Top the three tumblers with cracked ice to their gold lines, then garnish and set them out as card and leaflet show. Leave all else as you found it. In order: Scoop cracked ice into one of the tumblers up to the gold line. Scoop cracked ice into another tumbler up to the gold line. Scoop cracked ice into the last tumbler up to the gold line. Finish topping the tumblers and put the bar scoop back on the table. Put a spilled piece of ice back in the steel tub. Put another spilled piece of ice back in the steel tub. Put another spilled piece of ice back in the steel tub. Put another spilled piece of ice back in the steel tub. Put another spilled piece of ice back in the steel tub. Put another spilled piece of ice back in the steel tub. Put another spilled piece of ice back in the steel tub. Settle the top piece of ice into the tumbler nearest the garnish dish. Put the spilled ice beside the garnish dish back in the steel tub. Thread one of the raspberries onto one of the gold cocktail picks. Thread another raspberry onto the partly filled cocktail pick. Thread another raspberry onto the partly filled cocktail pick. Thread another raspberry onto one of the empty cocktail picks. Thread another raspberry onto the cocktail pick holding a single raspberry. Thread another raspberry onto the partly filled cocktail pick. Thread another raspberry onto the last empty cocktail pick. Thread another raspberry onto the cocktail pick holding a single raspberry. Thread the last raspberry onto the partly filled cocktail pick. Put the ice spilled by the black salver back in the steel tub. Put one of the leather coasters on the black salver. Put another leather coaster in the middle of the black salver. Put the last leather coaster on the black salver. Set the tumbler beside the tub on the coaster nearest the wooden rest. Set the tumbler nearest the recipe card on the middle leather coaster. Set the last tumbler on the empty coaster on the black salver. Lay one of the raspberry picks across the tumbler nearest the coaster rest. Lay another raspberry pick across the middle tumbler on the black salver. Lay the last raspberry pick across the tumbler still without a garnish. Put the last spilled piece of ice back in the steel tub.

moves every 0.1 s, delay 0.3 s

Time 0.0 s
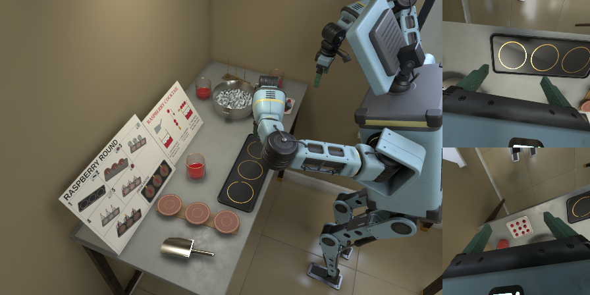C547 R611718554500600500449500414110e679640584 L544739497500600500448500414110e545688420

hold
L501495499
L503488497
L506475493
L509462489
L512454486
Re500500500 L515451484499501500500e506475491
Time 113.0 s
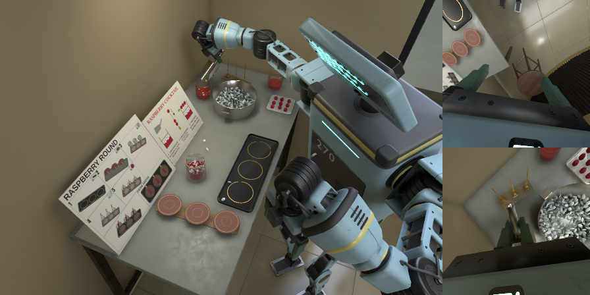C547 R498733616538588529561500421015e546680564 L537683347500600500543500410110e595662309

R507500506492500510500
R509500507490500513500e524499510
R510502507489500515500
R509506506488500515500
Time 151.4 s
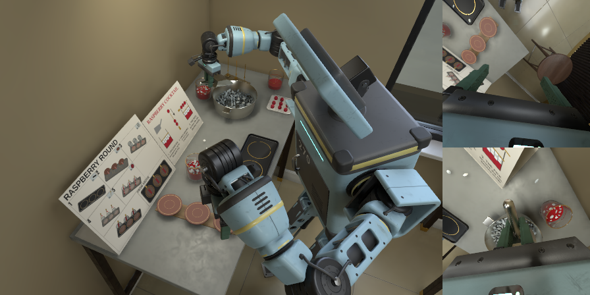C547 R486735565497600499439499580015e568683571 L499684359500600500522500402110e547662309

R514489499494499507500e523509496
R506493500
hold
R499500500500500500500
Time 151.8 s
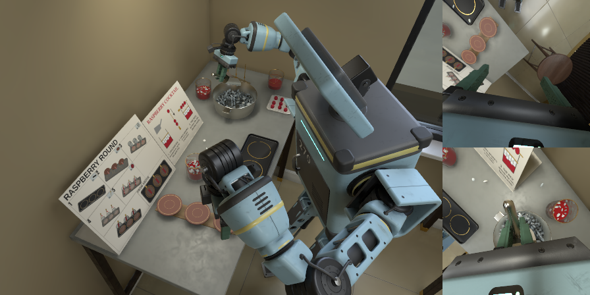C547 R499726565475595482440500580015e589687571 L500684359500600500522500402110e547663309

hold
R501500500
R501500500500501500500
R499501500
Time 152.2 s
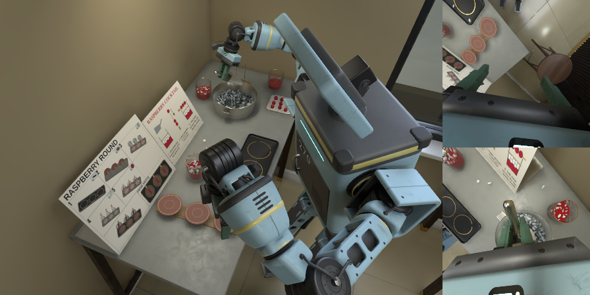C547 R501724564471593478439500579015e591688570 L500683359500600500522500402110e547662309

R496507497499500501500
R492515493498500502500
R487524488497500504500
R484530486496500506500e498506500
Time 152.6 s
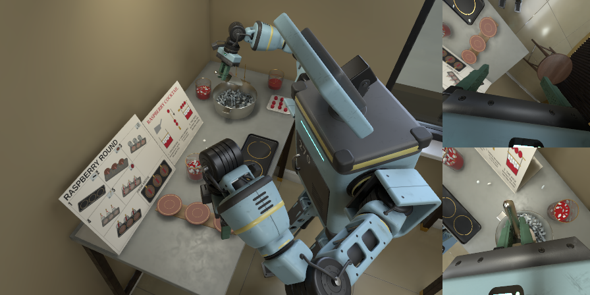C547 R501724564471593478440500580015e592688570 L500683359500600500522500402110e547662309

R488527490496500506500e500508499
R494521495496500505500e505508498
R500516500497500504500
R503511502497501504500
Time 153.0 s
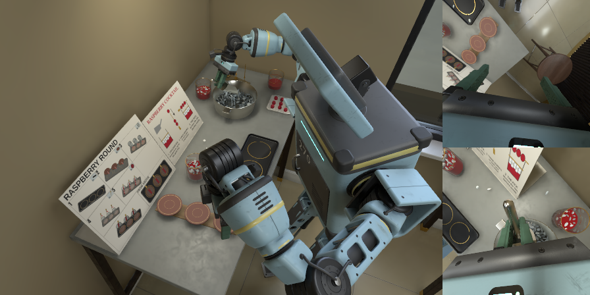C547 R496734560466590474439500580015e591690570 L500683359500600500522500402110e547662309

R504510503497501504500
R505511503498500503500
R504510503499500502500
R504508504499500501500
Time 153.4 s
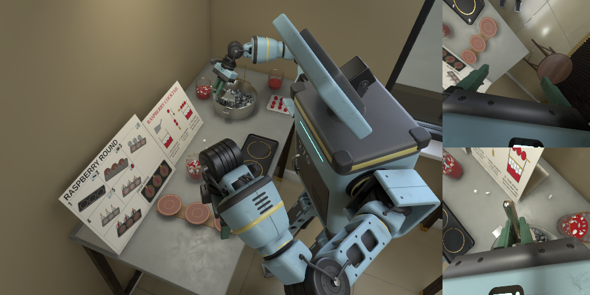C547 R495742559460586469440500580015e593693569 L500683359500600500522500402110e547662309

R505507504
R505507504
R505507503501500499500
R505507503
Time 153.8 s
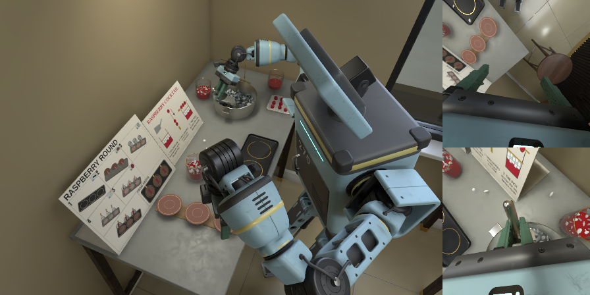C547 R497746560457584467440500580015e596694568 L500683359500600500522500402110e547662309

R504507503
R504507504501500499500
R505507504502500497500
R506508504504500495500e497499501
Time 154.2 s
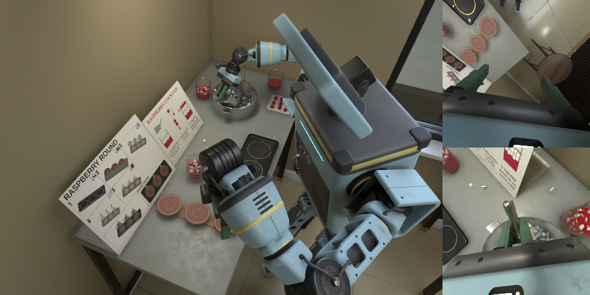C547 R499749562457585468440500580015e598694568 L500683359500600500522500402110e547662309

R507511505505500492500
R508512506506500491500
R509513506507500491500
R508512506506500492500
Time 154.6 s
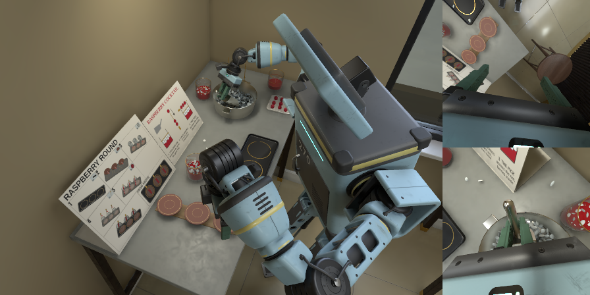C547 R500752563460587470440500580015e597694568 L500683359500600500522500402110e547662309

R507511506506500492500
R508511506506500492500
R506509505505500493500
R506508504504500494500
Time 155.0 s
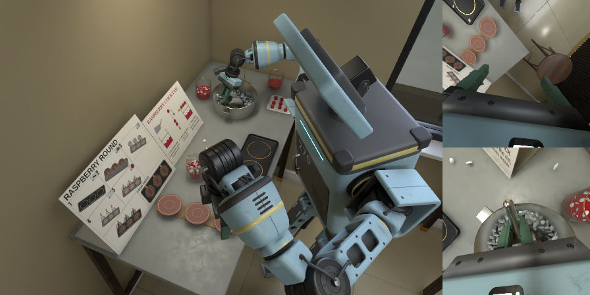C547 R504756566473594480439500579015e594690569 L500683359500600500522500402110e547662309

R505508504504500495500
R505507504504500496500
R504507504503500496500
R504506503503500496500e494500501
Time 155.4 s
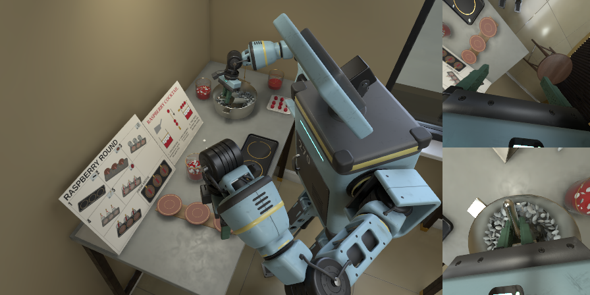C547 R507760568484598487439500580015e590687570 L500683359500600500522500402110e547662309

R503504502503500496500e497503500
R502501501502500497500e497501500
R500497500503500497500
R497490499504500496500
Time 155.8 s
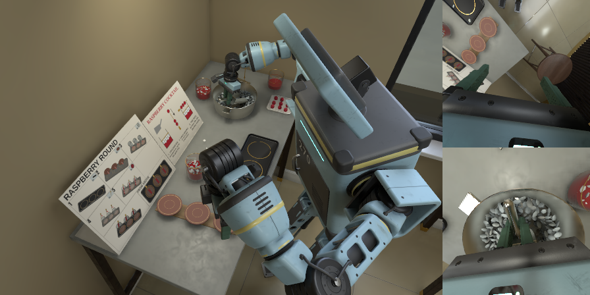C547 R509763569491599493439500580015e587687571 L500683359500600500522500402110e547662309

R497489498505500493500
R496488497506500491500
R495489496508500489500
R496489496510500487500
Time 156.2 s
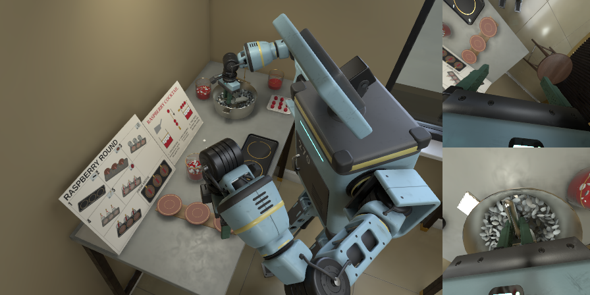C547 R509762570496600497440499580015e585686571 L500683359500600500522500402110e547662309

R496489497511499486500
R494488496511499485500
R492485495512500485500
R491484493511498486500
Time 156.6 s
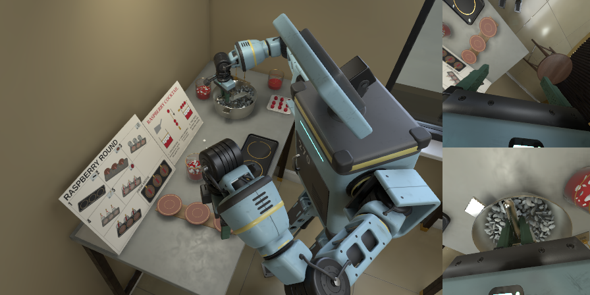C547 R507758568509599507440500580015e574684571 L500683359500600500522500402110e547662309

R492487493508494489500
R494491495505489494500
R498496497503485497500
R500499498501482499500
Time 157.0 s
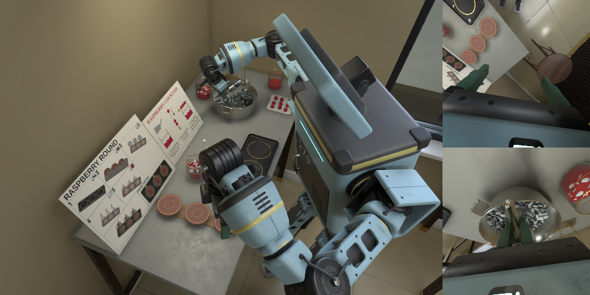C547 R504751566532591526438500579015e558683569 L500683359500600500522500402110e547662309

R499499499500481500500
R499499498500482500500
R499499498500482500500
R499499498500481500500
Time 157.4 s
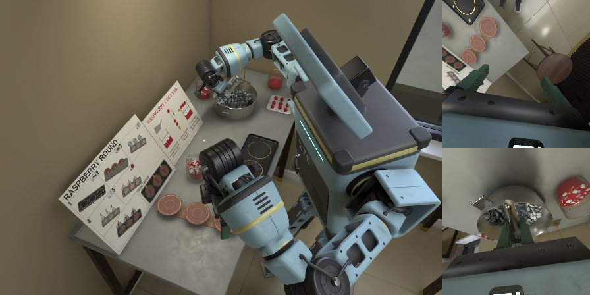C547 R502749564532588536425500567015e555683568 L500683359500600500522500402110e547662309

R499499498500481500500
R499499497500482500500
R499500497500482500500
R499500498500482500500
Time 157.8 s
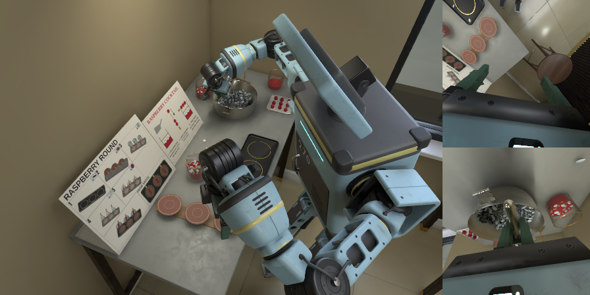C547 R501748563518588544408500539015e559682569 L500683359500600500522500402110e547662309

R498499497500482500500e512503503
R499499497500482500500
R499499497500485501500
R500500498500490500500
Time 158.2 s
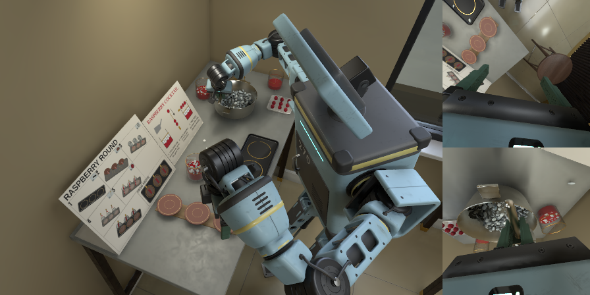C547 R501748562505588548401500511015e564682570 L500683359500600500522500402110e547663309

hold
hold
hold
hold
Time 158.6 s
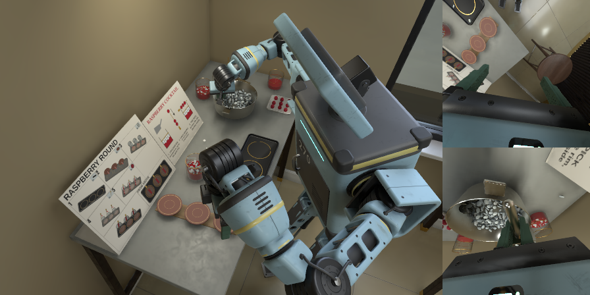C547 R500748561494588548401500488015e569683571 L500683359500600500522500402110e547662309

hold
R493499500499499500500
R484499499497499500500
R473499499494500500500
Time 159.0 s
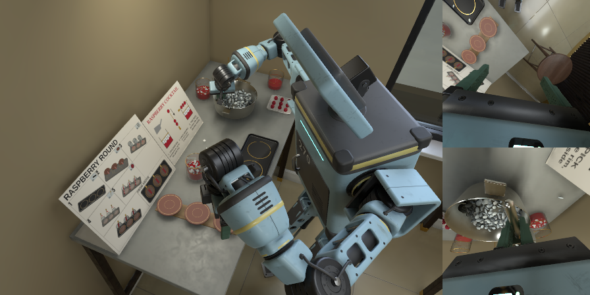C547 R500748561494588548401500488015e569683571 L500683359500600500522500402110e547662309

R466499499492500499500
R469498499490500499500
R476497500489500499500
R487495501488500499500
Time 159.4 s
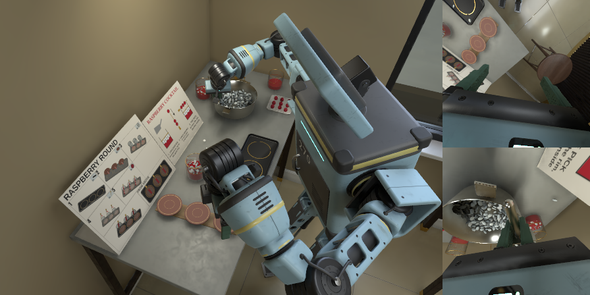C547 R495748560494589544401500487015e564682570 L500683359500600500522500402110e547662309

R496494501486500499500
R499492502486500499500
R500492503486500499500
R500492503487500499500
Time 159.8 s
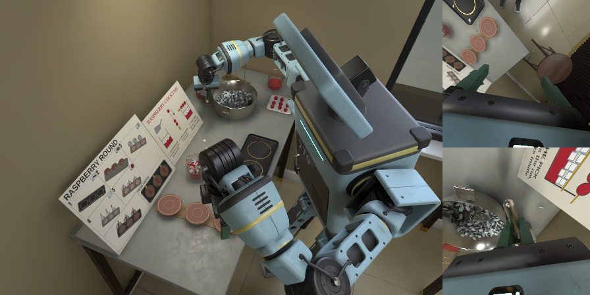C547 R483747560497596527401500487015e557682569 L499683359500600500522500402110e547662309

R499492504488500498500
R499493504489500498500
R500493504490500499500
R500493504491500499500
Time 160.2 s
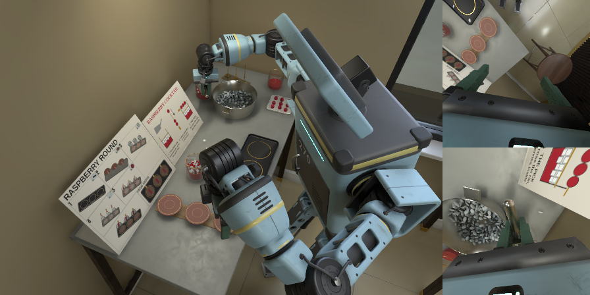C547 R483744562498600508401499487015e559682569 L500683359500600500522500402110e547662309

R500494504492500499500
R499495503493500499500
R499495503494500499500
R499495503494500500500
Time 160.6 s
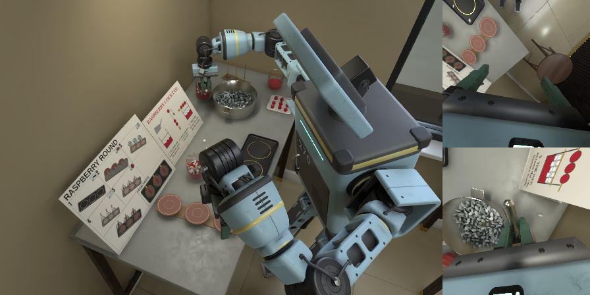C547 R483741564501599489401500488015e559682569 L500683359500600500522500402110e547662309

R499496503495500500500
R500496503495500499500
R500496503495500499500
R499496503495500499500
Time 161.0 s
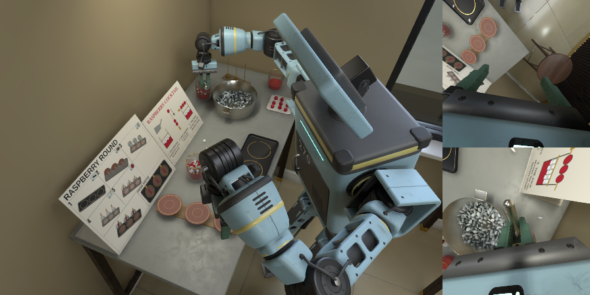C547 R482739565502598479401500488015e557681569 L500683359500600500522500402110e547662309

R499496503495500500500
R500496503495500500500
R500496504495500499500
R499495504495500499500
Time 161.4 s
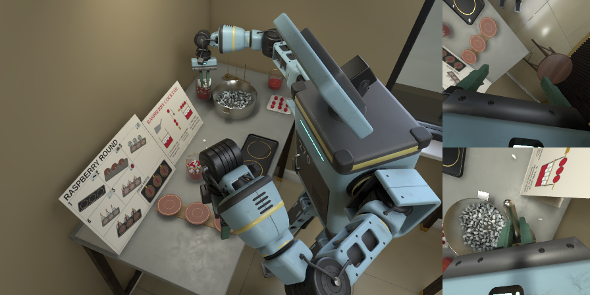C547 R482737566503596472401500488015e556681568 L500683359500600500522500402110e547662309

R499495504494500499500
R500496504494500499500
R500496505494500499500
R499495505494500499500
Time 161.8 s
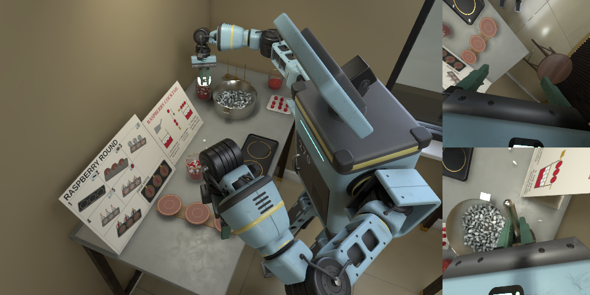C547 R482735568504593463401500488015e553681568 L500683359500600500522500402110e547662309

R499495505494500499500
R499496505494499500500
R499496504495499500500
R500496503497500500500
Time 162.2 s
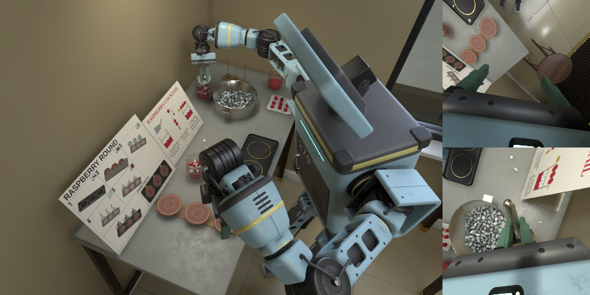C547 R482733570506589454401500488015e550681567 L500683359500600500522500402110e547662309

R500497502498500500500
hold
R500499500
R500499497504500500500
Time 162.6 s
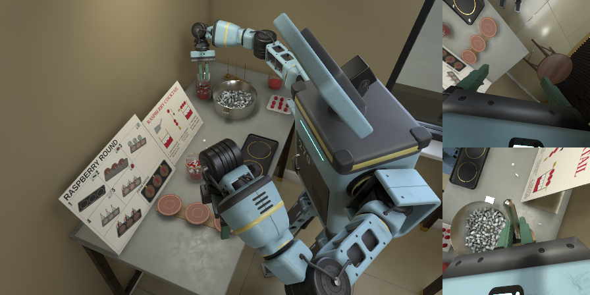C547 R481732572507585448401500487015e546681565 L500683359500600500522500402110e547662309

R501499494509501501500
R502499491513500502500
R503501488516500502500
R502504488518500502500
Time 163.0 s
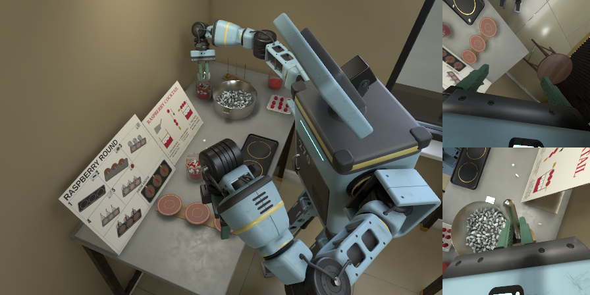C547 R481731572507585448401500487015e547681565 L500683359500600500522500402110e547662309

R501506489518500502500
R501509490518500502500
R502512490518500502500
R504512490517501502500
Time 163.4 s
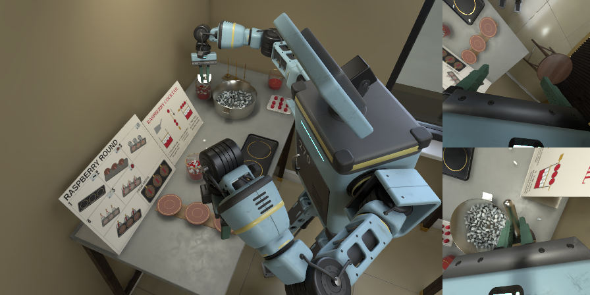C547 R482732567504596471401500487015e556681568 L500683359500600500522500402110e547662309

R508510490516503502500e507505502 Le500501500
R517507488512508501500
R526504486506513500500
R532502486502515499500
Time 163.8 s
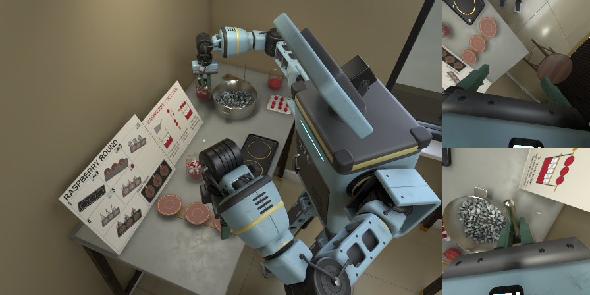C547 R483737562500600498401500488015e560681569 L500683359500600500522500402110e547662309

R533497488498513500500
R530491493492509500500
R526485497486504501500
R523482500482501502500
